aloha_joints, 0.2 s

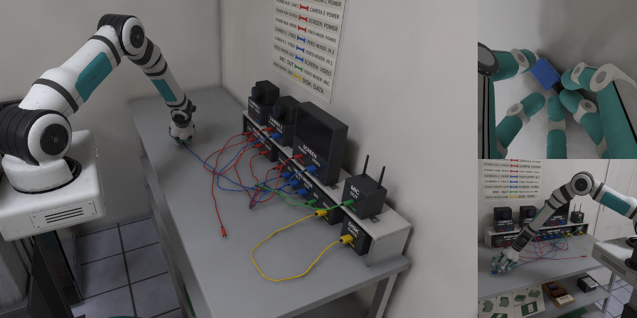R joints -44 61 86 79 20 72, 504 549 21, 10 56 -82, -14 -81 -57, 26, tips 0 -44 147, 19 -7 147, 7 7 147, -6 7 147, -20 -7 147. Torso joints 790. Base. Camera 207 -767 755, 33 78 -53, 92 -39 0
[-0.771, 1.061, 1.496, 1.371, 0.349, 1.248, 0.17, 0.000, -0.044, 0.147, 0.019, -0.007, 0.147, 0.007, 0.007, 0.147, -0.006, 0.007, 0.147, -0.020, -0.007, 0.147, 0.790, 0.000, 0.000, 0.000]

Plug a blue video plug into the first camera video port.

[-0.750, 1.066, 1.542, 1.714, 0.406, 0.893, 0.15, 0.000, -0.044, 0.147, 0.019, -0.007, 0.147, 0.005, 0.007, 0.146, -0.004, 0.007, 0.146, -0.020, -0.007, 0.147, 0.790, 0.000, 0.000, 0.000]
